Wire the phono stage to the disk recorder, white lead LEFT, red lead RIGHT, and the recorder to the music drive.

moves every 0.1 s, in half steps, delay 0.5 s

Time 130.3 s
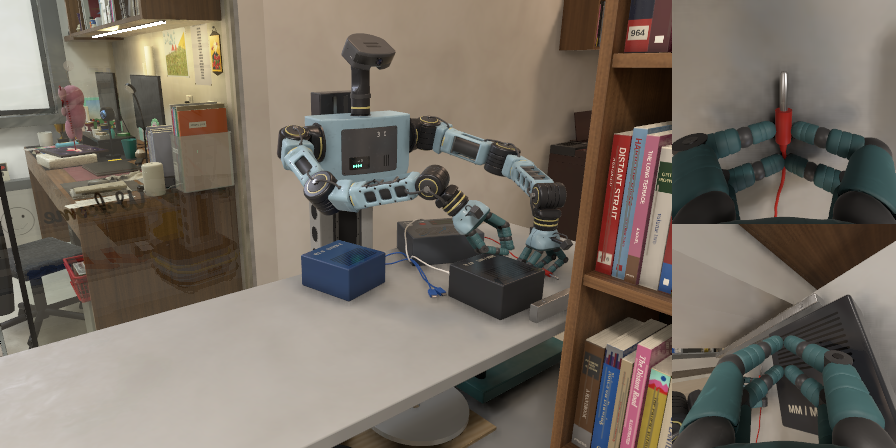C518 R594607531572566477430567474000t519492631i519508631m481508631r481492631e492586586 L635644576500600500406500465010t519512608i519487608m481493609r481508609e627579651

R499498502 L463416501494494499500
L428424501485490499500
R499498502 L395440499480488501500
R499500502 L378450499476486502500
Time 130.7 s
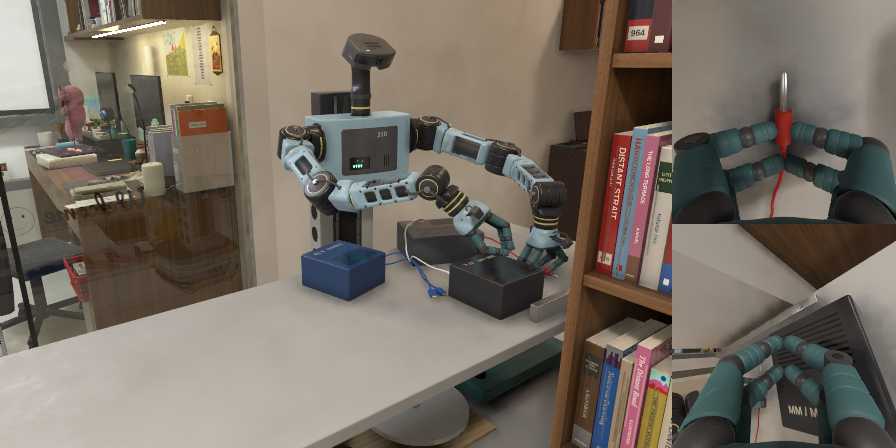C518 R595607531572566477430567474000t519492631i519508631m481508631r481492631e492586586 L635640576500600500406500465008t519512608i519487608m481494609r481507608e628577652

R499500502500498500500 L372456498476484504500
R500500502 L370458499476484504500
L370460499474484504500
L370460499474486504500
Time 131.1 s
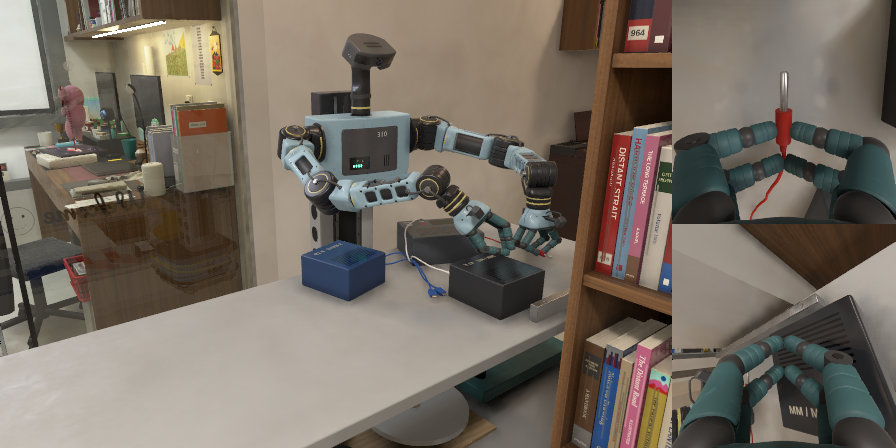C518 R595607531572566477430567474000t519492631i519508631m481508631r481492631e492586586 L628628575501600494408498462008t519512608i519487608m481494609r481507608e631574655

R499498504 L376460497477486506500
L386464497479488505500
L409470497483490504500
L434480500486494503500
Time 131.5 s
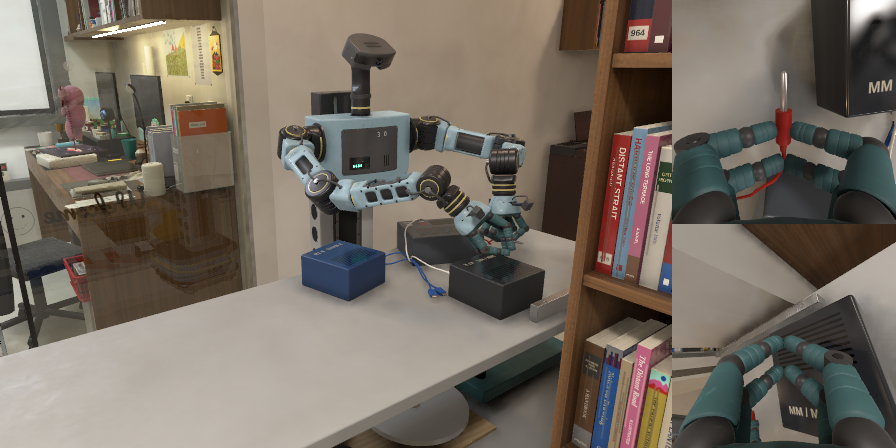C518 R595607531572566478431567473000t519492631i519508631m481508631r481492631e493586586 L606621574501598479412492454008t519512608i519487608m481494609r481507608e632573657

L461488501493496504500
R500498502 L482494502497498503500
hold
hold
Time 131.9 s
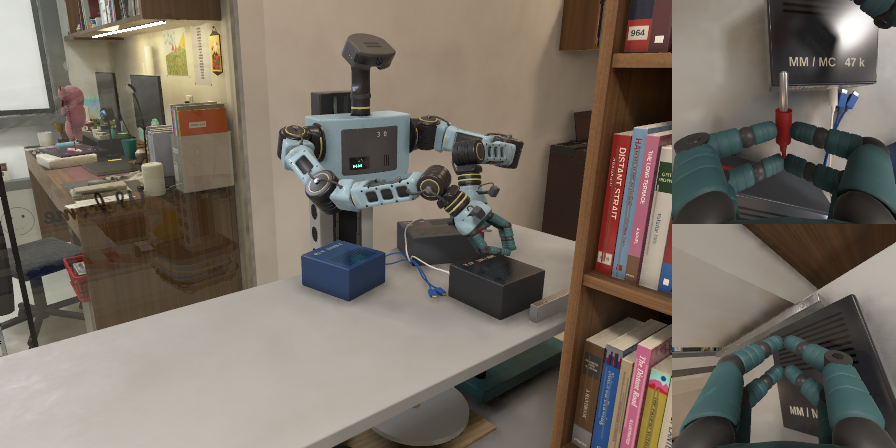C518 R595607532572566478431567473000t519492631i519508631m481508631r481492631e493586586 L583613573502593464416482448008t519512608i519487608m481494609r481506608e629573652

hold
hold
hold
L497498503
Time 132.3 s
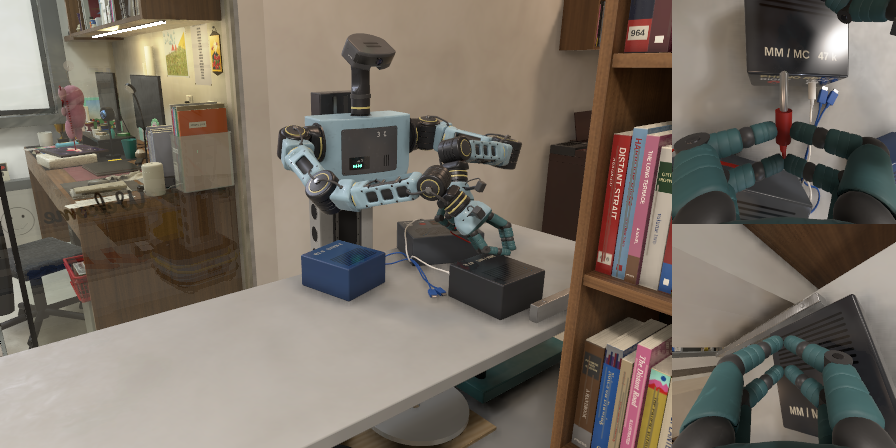C518 R596607531572566478431567473000t519492631i519508631m481508631r481492631e493586586 L578612572501592461418479447008t519512608i519487608m481494609r481506608e628573650

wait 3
R495514503
R495530503
R493540504
R495540503
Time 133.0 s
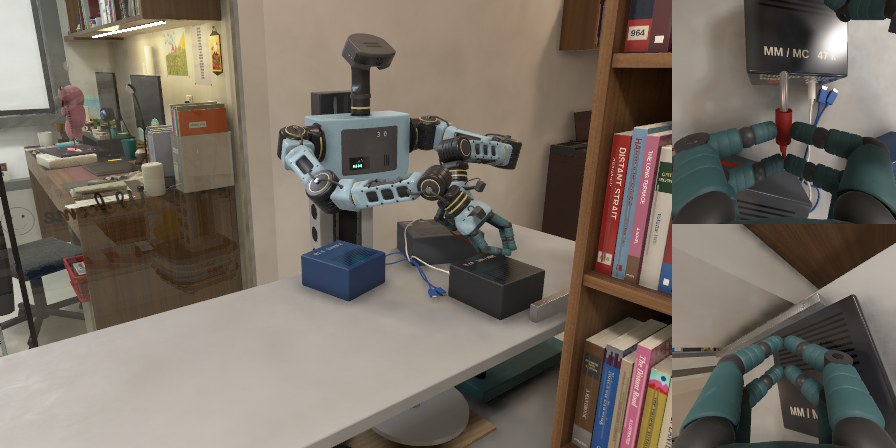C518 R596607531572566478431567473000t519492631i519508631m481508631r481492631e493586586 L578612573501592461418479447008t519512608i519487608m481494609r481506608e628573650

R495536503
R497534503
R496532501m500502501
R499536502500500500500m500506503
Rm500507503
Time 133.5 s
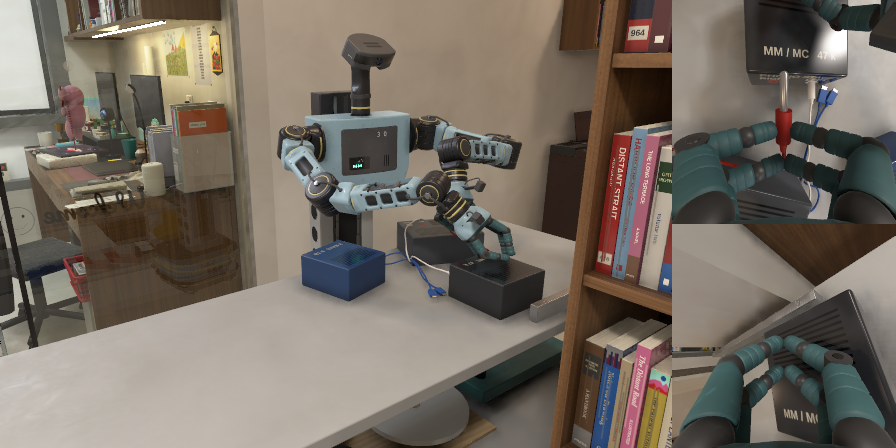C518 R595612532572566478431567473000t519492631i519508631m481508631r481492631e492589587 L578612573501592461418479447008t519512608i519487608m481494609r481506608e628573650

Rm500507503
R503530503
Rm500507504
Rm500507503
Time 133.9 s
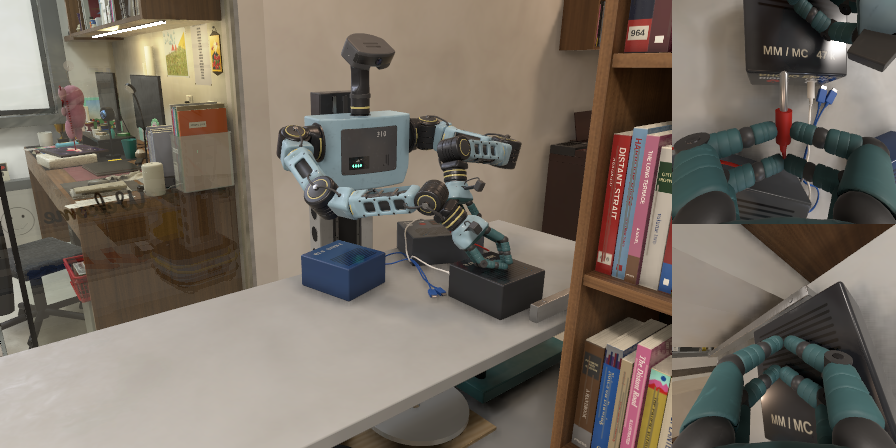C518 R594616531572565478431567473000t519492631i519508631m481501627r481489632e492590587 L578612573501592461418479447008t519512608i519487608m481494609r481506608e628573650

L502502500
R505526503m500507504 L502512500508500500500
L500528500516500500500
L498548500529500499500
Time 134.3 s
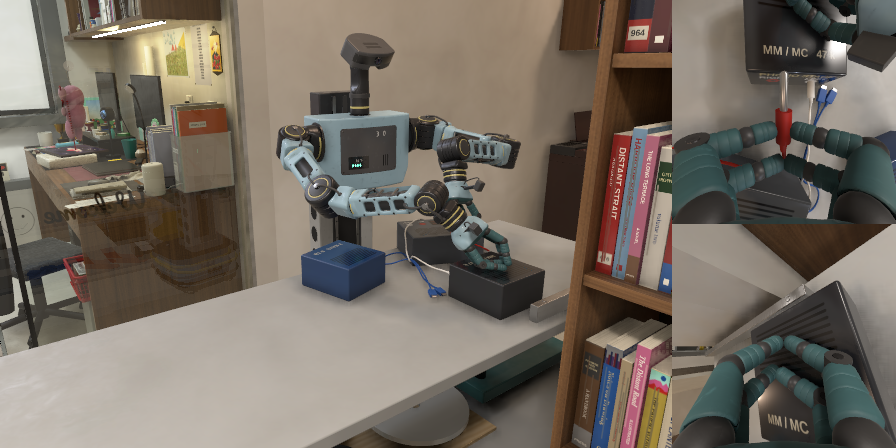C518 R594617531571567478430566473000t519492631i519508631m481497627r481487633e493589587 L578612573501592461418479447008t519512608i519487608m481494609r481506608e627573650

L498566499535500500500
Rm500507504 L501578498537500499500
L503582495537500499500
L505576495533500500500
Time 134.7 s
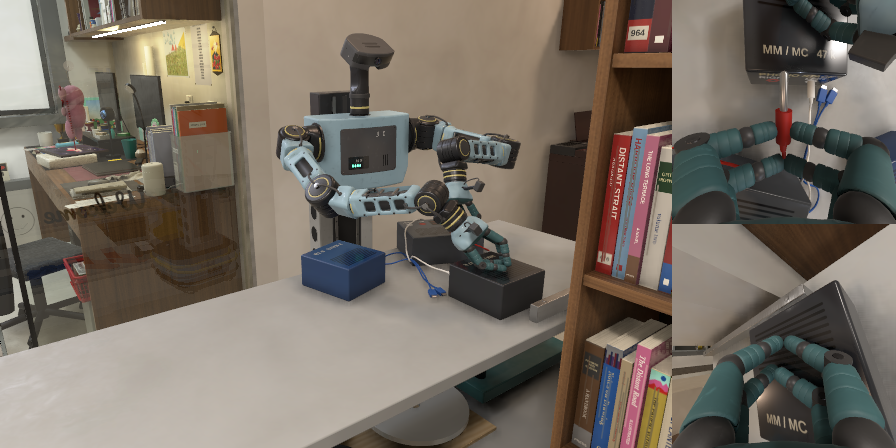C518 R594617531571567478429565473000t519492631i519508631m481496626r481486633e493589587 L578612573501593462417480447008t519512608i519487608m481494609r481506608e627573650

L504566493527498502500
L510542489
L513522487506500501500
L516506482
